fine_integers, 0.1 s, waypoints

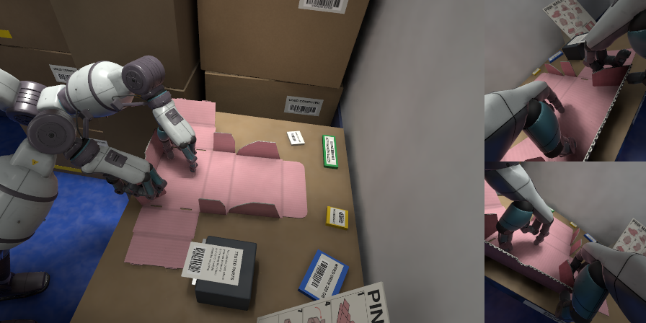R 669 -58 779, 7 -3 -100, 94 -32 8, 17, tips 24 32 134, 25 84 135, 9 54 93. L 769 67 763, -1 -1 -100, -71 71 0, 38, tips 22 -21 153, 21 -105 155, 9 -55 81. Base. Camera 808 -544 1415, 16 66 -74, 98 -18 5
66921,-5802,77858,24989,17947,693,1684,2396,3203,13366,2545,8422,13500,852,5432,9311,76913,6671,76291,11975,-28947,75,3782,2164,-2150,15310,2118,-10465,15477,852,-5479,8138,0,0,0

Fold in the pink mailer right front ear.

67353,-4589,77784,24754,17666,983,1557,2455,3237,13283,2572,8338,13583,853,5432,9320,76704,6859,75049,11807,-28924,-155,4774,2156,-1097,15299,2206,-10443,15485,849,-5443,8348,-31,-29,5
